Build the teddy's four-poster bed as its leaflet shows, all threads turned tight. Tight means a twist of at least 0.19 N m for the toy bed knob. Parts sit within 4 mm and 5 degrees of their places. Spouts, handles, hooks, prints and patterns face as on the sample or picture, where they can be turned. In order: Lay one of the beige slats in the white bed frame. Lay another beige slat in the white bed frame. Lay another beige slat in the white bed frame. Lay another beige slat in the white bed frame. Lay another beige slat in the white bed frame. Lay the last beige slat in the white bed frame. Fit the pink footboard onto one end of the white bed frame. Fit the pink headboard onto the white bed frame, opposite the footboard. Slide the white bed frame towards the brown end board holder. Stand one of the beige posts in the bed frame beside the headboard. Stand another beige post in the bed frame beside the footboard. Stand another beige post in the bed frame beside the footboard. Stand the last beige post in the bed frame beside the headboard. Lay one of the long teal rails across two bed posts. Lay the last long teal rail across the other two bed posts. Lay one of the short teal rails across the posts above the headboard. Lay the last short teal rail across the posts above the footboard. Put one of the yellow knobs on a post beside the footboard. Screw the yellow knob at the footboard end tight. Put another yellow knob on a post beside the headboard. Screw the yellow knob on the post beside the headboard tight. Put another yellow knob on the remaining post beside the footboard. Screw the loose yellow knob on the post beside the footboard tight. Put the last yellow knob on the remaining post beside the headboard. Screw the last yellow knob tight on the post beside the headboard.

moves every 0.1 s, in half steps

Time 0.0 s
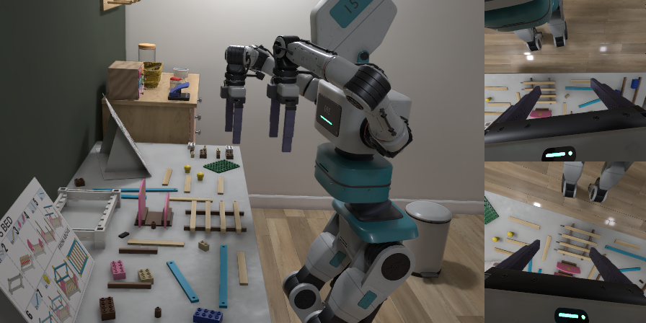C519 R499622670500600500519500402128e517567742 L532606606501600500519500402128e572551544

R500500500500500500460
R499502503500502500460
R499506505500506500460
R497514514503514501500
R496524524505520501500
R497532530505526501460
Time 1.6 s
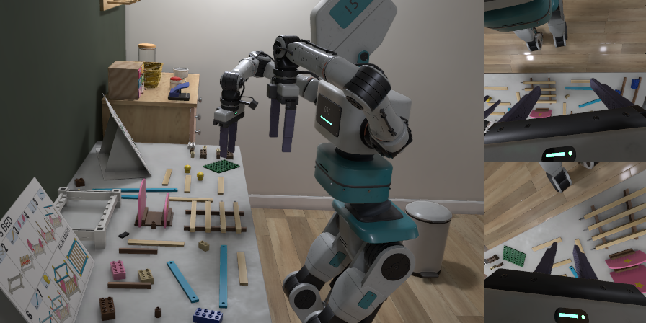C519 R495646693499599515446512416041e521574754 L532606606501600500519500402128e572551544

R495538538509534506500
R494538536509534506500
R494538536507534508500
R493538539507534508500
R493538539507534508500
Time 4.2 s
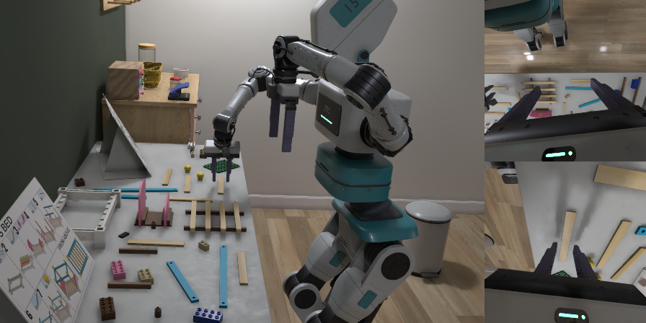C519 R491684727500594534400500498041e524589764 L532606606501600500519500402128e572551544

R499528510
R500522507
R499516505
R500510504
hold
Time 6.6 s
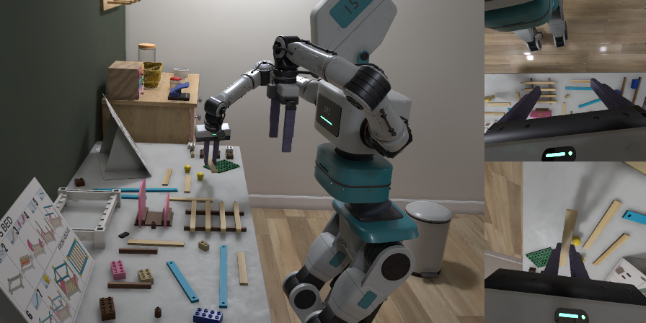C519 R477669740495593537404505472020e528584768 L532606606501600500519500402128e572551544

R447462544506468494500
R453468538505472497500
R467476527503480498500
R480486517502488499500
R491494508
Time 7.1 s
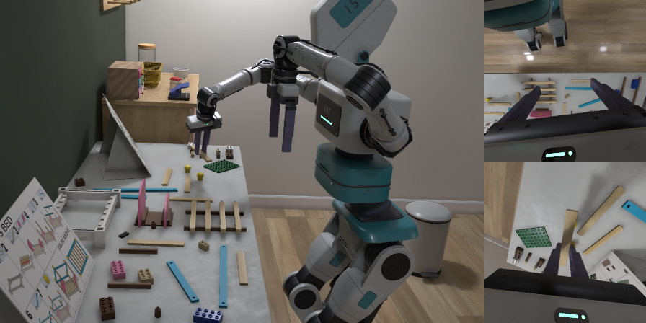C519 R468663748490592538411509455020e530582770 L532606606501600500519500402128e572551544

hold
hold
hold
R500496500 L500496500
R500482500e499480498 L500484500e500482500
R502466499e499462498 L500466500e500464500
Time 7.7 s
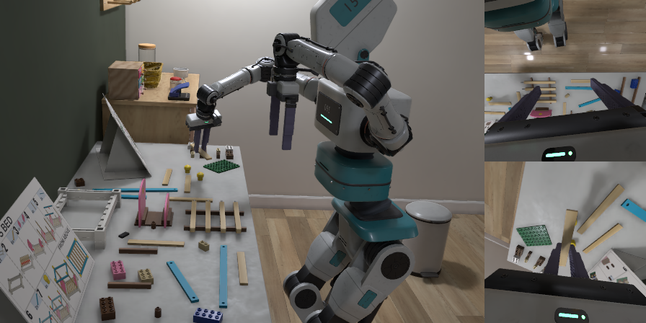C519 R468660748490592538411509455020e530581770 L532603606501600500519500402128e572550544

R501452497e499454498 L500452500e500456500
R500448500e500456500 L500448500e501456502
R500452500e500458500 L500452500e501458502
R501462502e499462498 L500462500e500460500
R500466500e499462498 L500466500e499462498
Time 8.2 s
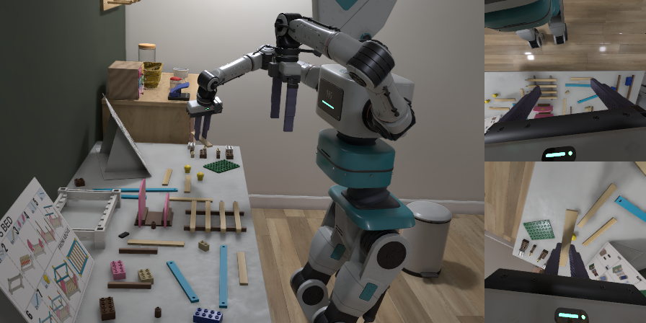C519 R468647748490592538411509455020e530569770 L532591606501600500519500402128e573538544

R500472500e496464498 L500472500e499464498
R500486500e496476498 L500484500e499476498
Re500490500
L500500500
hold
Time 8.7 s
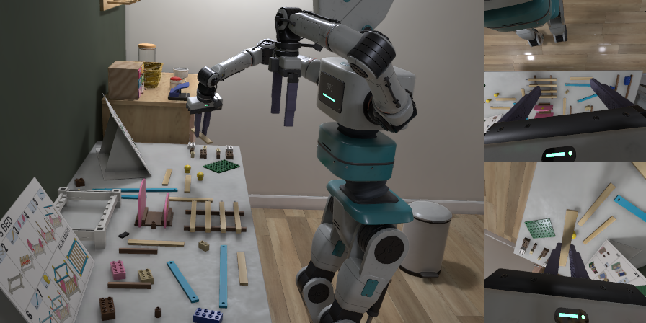C519 R468645748490592538411509455020e530563770 L532588606501600500519500402128e572533544

hold
R500498500
B500500506
B500500518
B500500532
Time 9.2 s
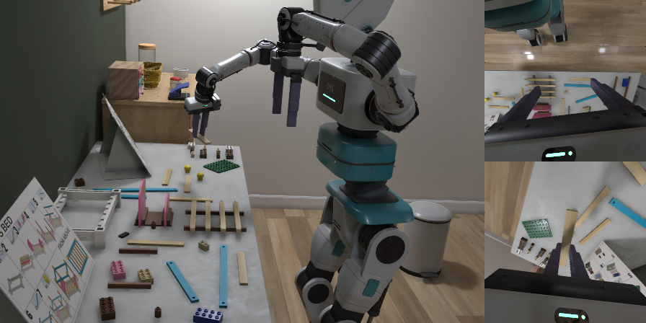C519 R465645743489592537413509452020e528563768 L534588604501600500523500403128e575533543

R500498496 L501500497 B500500545
B500500556
R499500498502498499500 B500500564
R499500498 L502500499 B500500570
B500500573
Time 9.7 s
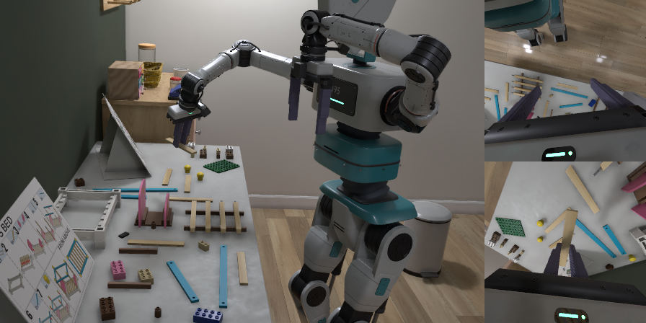C519 R450645707481592535427510432020e506563747 L549588588501600500545500410128e601533539

B500500574
B500500571
R500500500498500501500 L500500500 B500500566
B500500558
B500500548
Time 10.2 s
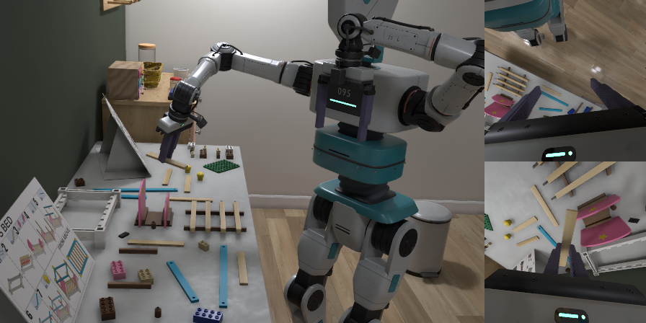C519 R443644666472592528446509417020e487563718 L569588575500600500565500424128e632533541

R499498503 B500500536
L498500501 B500500523
R499500503 B501500510
R499502503 B508500501
R499502503 L498500501 B521500498
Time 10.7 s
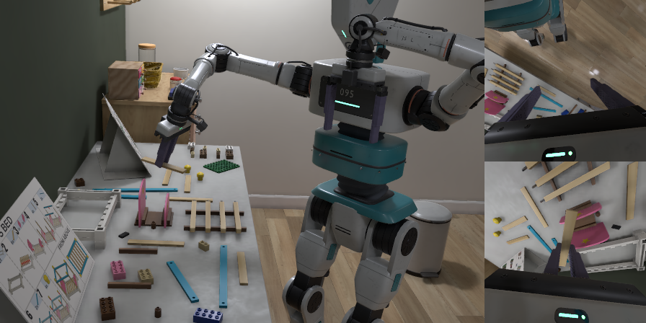C519 R441644656470592526451509414020e482563708 L572588572500600500569500428128e640533542

B536500499
R497502495502502499500 B548500500
R498502497 B555500500
B558500500
B557500500
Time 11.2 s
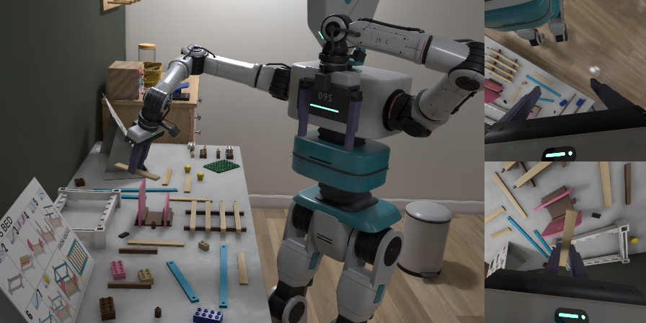C519 R421644637471592527450509414020e464563691 L552588553500600500569500428128e622533524

B551500500
B540500500
B527500500
B512500501
B502500509
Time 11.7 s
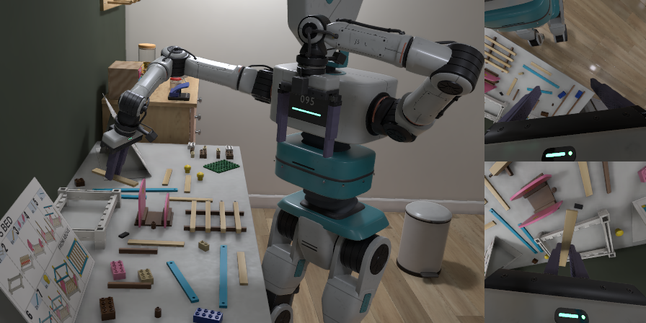C519 R409645626471592527450510414020e450563677 L540588541501600501569500428128e608533511

B498500524
R502498499 B499500537
R500500496 B500500540
B501500531
B501500514
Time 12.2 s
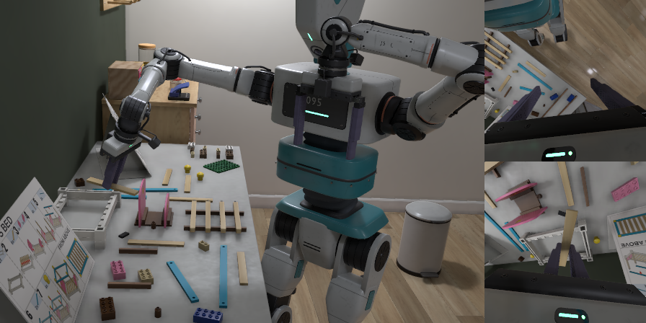C519 R411644606468592524460510409020e445563662 L551588538500600501578500437128e621533516

R499500503
R499500503
hold
hold
hold
hold
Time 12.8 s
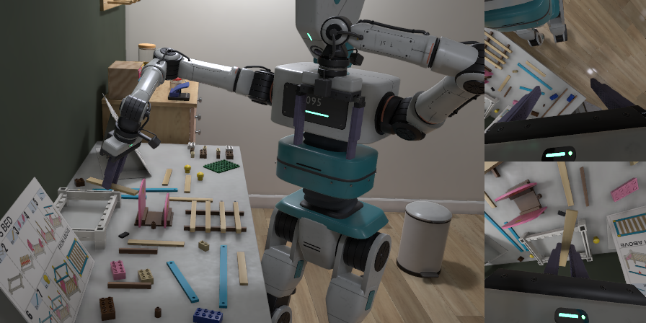C519 R411644607468592523460509409020e445563662 L551588538500600500577500437128e621533516

R491506501502496499500
R481514500503492501500
R464528498505484501500
R447538497507476500500
R432548497509468499500
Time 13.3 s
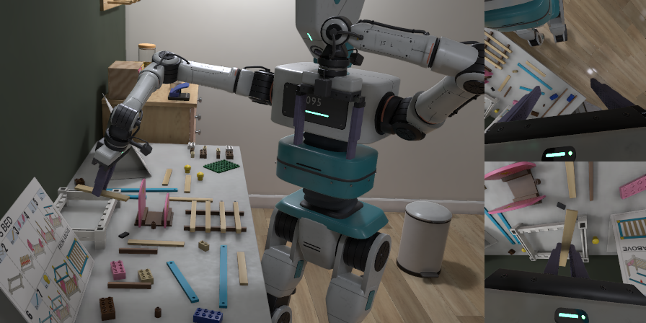C519 R402651606465591523474514405020e444566660 L551588538500600500577500437128e621533516

R425554496512466500500
R425558496512466500500
R430558496510466501500
R445552498505474501500
R461546498504482502500
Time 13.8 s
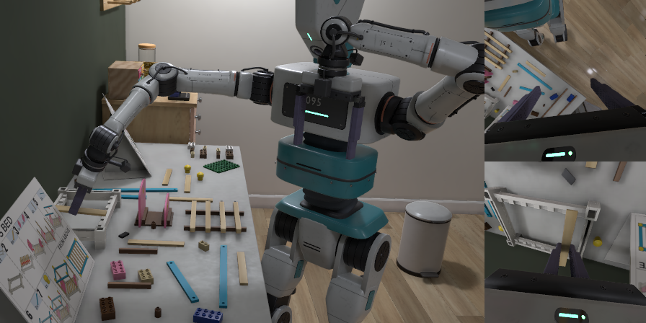C519 R385665606460589521499523403020e444573652 L551588538500600500577500437128e621533516

R480532498503490501500
R493520500
R499510498
hold
hold
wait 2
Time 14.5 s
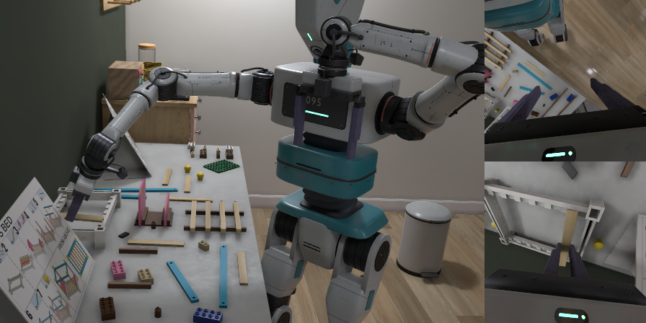C519 R382670605459589520504524403020e444576649 L551588538500600500577500437128e621533516

R497504502
R492510502498500501500
R491516501
R492518502
R497516499
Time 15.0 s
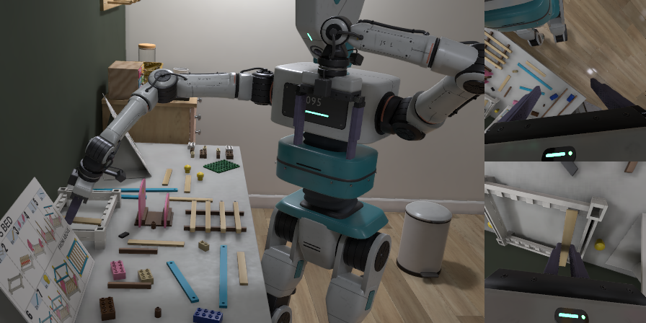C519 R381673605458589520503523403020e444578649 L551588538500600500577500437128e621533516

R500512500
R504510500
R503506501499500498500
R503506501500500496500
R500506500500500493500
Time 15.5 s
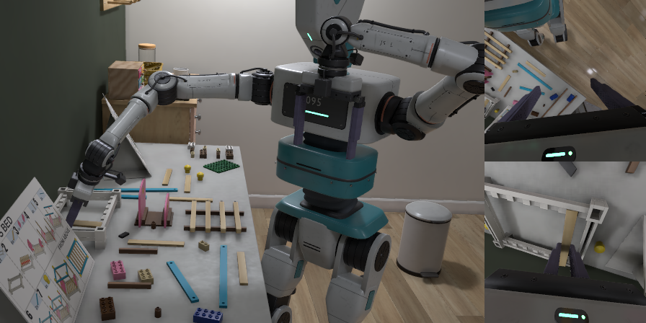C519 R381676606460589519504523403020e444580648 L551588538500600500577500437128e621533516

R500506500499500491500
R500506500500500493500
R499504498
R500502496499500498500
R501500497495500499500
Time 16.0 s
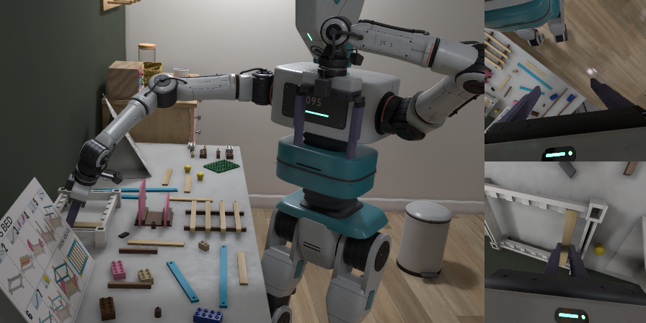C519 R381677605464591520505523403020e444581646 L551588538500600500577500437128e621533516

R499500498490500499500
R499500498486500499500
R500502500483500499500
R500504500480500498500
R500504500478500499500
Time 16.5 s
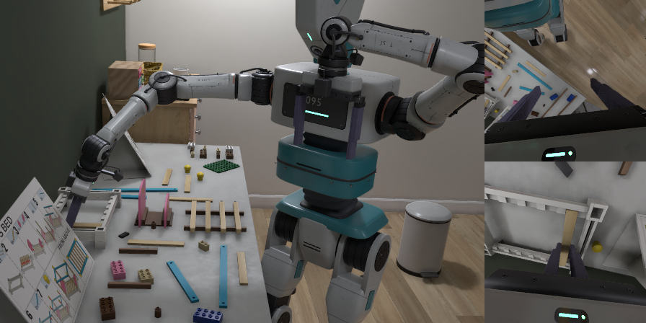C519 R381677605465594507505509401020e444580655 L551588538500600500577500437128e621533516

R501504502481500500500
R501504502487500498500
R500502500493500500500
R500500500
hold
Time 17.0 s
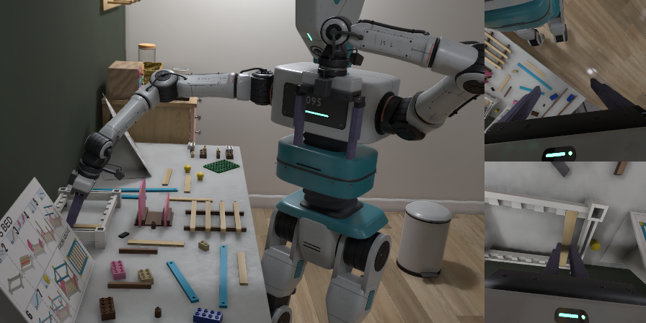C519 R381678605466594497505498400020e444580661 L551588538500600500577500437128e621533516

hold
R500500500500500500510
hold
hold
hold
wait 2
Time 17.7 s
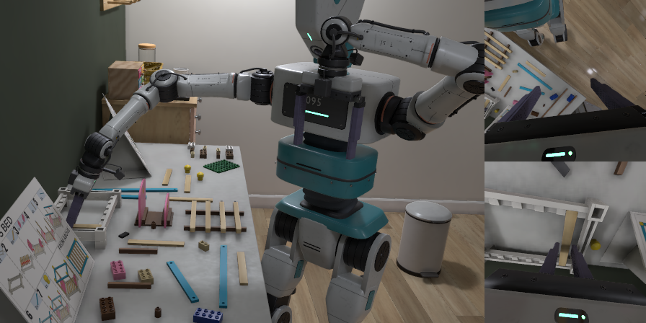C519 R381678605465594497505498400030e444580661 L551588538500600500577500437128e621533516

R503494501
R507484500
R514470501
R529460501502500499511e500474523
R548456501e505470532
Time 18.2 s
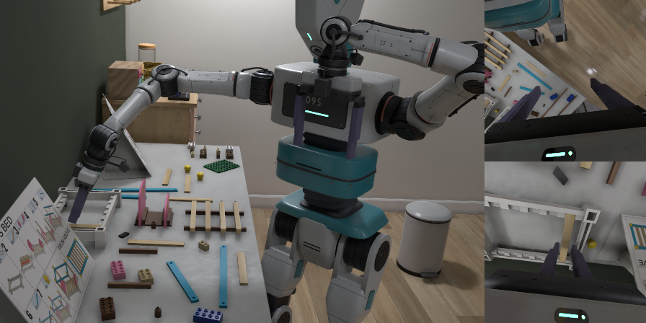C519 R386671605466594497505499400030e444577665 L551588538501600500577500437128e621533516

R568458501
R589468500500502500500
R601478497
R607486498502502499500
R608494497
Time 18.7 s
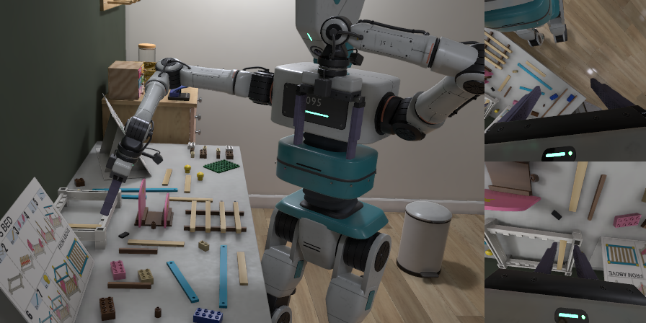C519 R412664605465594497504499400041e446573675 L551588538501600500577500437128e621533516

R608504497502502499500
R607516498e497496488
R601532497501502497500e494500475
R594544497501502497500e492512467
R582550500502502499500
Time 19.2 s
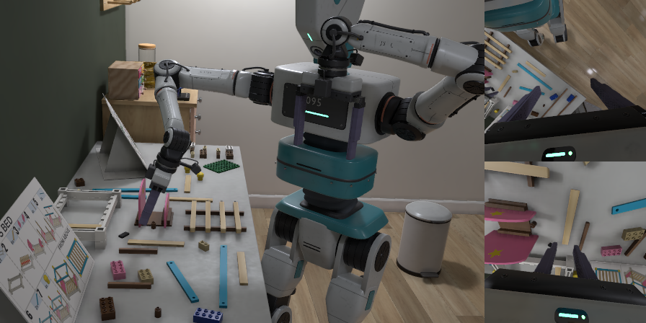C519 R439671604465594499503500400041e445574671 L551588538501600500577500437128e621533516

R567548499
R548538499
R529522498
R513510499
hold
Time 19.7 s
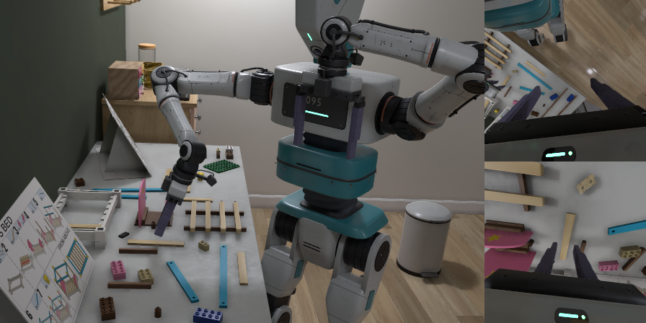C519 R448678604465594499502500400041e444578664 L551588538500600500577500437128e621533516

R500500500
hold
hold
R497504499
R496510500
R493520500
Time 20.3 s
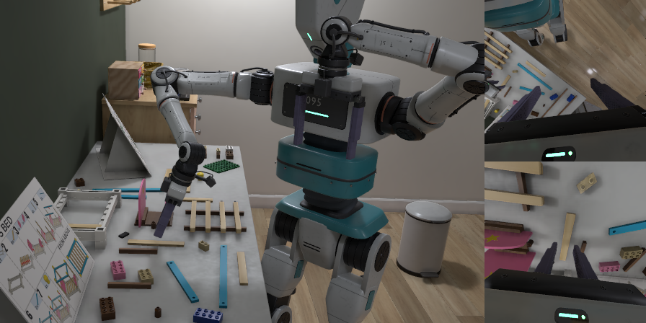C519 R447680604466594499502500400041e444578664 L551588538500600500577500437128e621533516

R490526499500502500500
R489526497
R489524497
R490522499e500516504
R494520501e501518506
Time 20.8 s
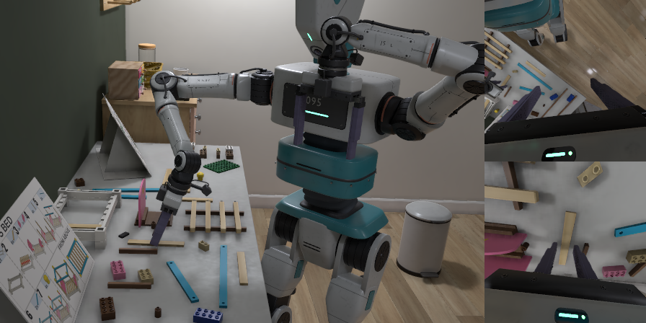C519 R445686604466594500501500400041e444582663 L551588538500600500577500437128e621533516

R496514500e501512502
R496506498e501508502
R498504501e500500500
Re500498500
hold
R502500499500500500460
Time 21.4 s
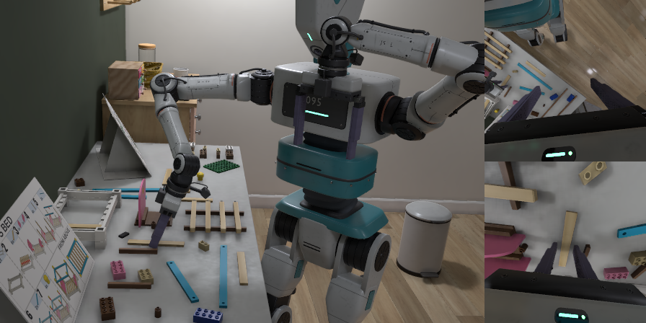C519 R444688604465594499501500400041e444584663 L551588538501600500577500437128e621533516

R502498499500500500460
R500500500500500500460
hold
R500500500500500500471
hold
hold
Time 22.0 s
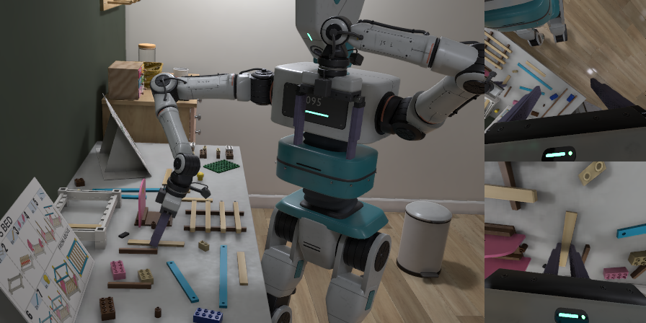C519 R444688604466594499501500400020e444584663 L551588538500600500577500437128e621533516

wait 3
R500494500
R498484501
R498470501
R494458501502500499500
R479446504503500501500
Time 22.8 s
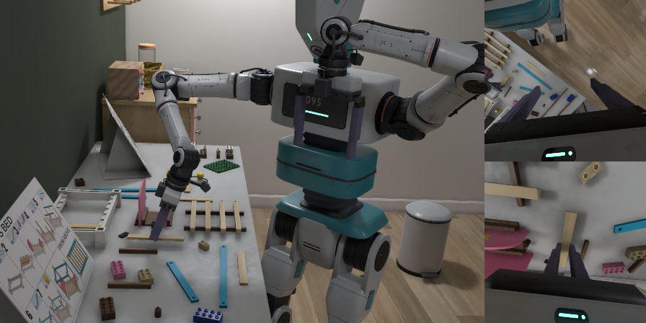C519 R444682604466594500501500400020e444581665 L551588538501600500577500437128e621533516

R462438507505500501500
R442434512508498502500
R425434515509498504500
R414444517510500505500
R407458517512500504500
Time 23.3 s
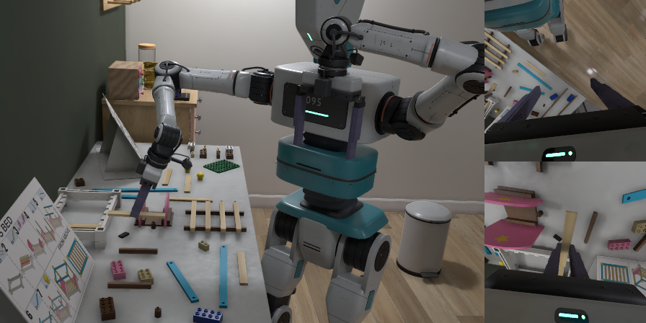C519 R427665607463593506502507400020e445575673 L551588538500600500577500437128e621533516

R400476516512498504500
R395490519512498504500e498492489
R393502520510498505500e495496477
R394508518510498505500e495500473
R399520519510500505500
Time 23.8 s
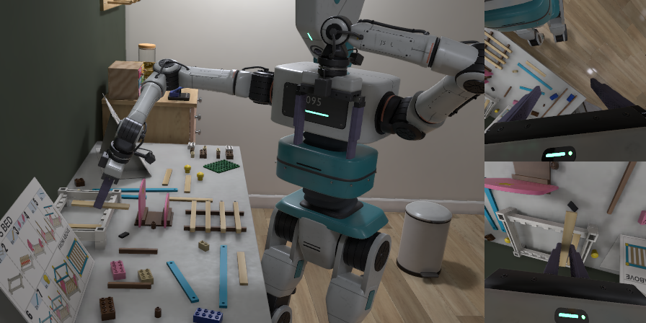C519 R399663612461591515503518402020e445573669 L551588538500600500577500437128e621533516

R408526518510500505500
R428532513508498505500
R451532508
R474528504
R491520501501500502500
